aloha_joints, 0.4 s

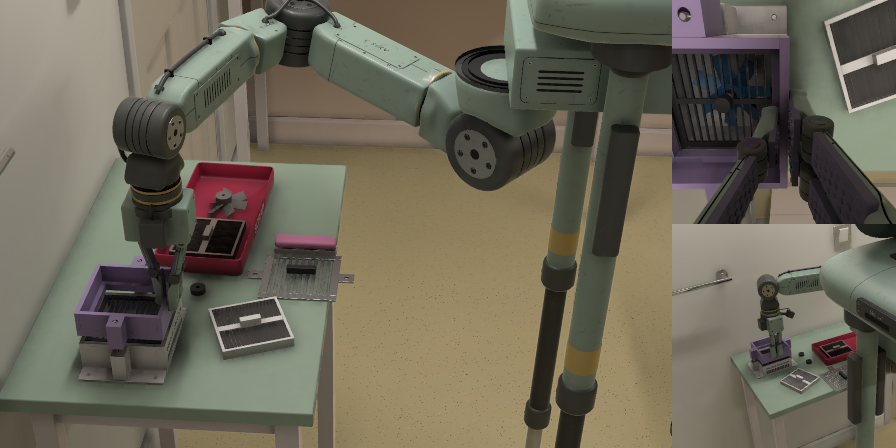R joints 39 101 -86 112 101 -90 -17, 658 140 827, 0 0 -100, -100 -1 0, 6. Torso joints 581. Base. Camera 328 1284 1690, 8 -84 -54, -100 -9 0
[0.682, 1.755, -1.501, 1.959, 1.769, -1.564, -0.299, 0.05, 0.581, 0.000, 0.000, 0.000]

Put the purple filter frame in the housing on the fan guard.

[0.683, 1.741, -1.517, 1.967, 1.746, -1.550, -0.293, 0.00, 0.581, 0.000, 0.000, 0.000]
